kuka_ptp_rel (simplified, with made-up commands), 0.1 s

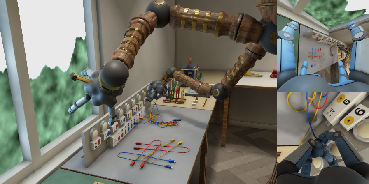R joints 15 27 14 78 13 -70 -31, 845 -506 118, 63 1 -78, 78 0 63, 0, tips 0 19 150, 12 -18 171, 0 -24 110, -9 -16 170. L joints -5 103 112 104 -61 -113 58, 701 455 441, 61 -61 -51, 56 -13 82, 195, tips 0 110 179, 110 0 179, 0 -110 179, -110 0 179. Torso joints 423. Base. Camera 184 1276 747, 37 -88 -29, -92 -38 -3

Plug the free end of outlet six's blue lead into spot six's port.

R: PTP_REL {A1 0.06, A2 0.17, A3 -0.01, A4 -0.48, A5 0.01, A6 0.26, A7 -0.11}
R: SET_thumb({thumb_x 0.0, thumb_y -0.4, thumb_z 1.3})
L: PTP_REL {A1 0.00, A2 -0.02, A3 0.02, A4 -0.08, A5 0.02, A6 0.06, A7 0.07}
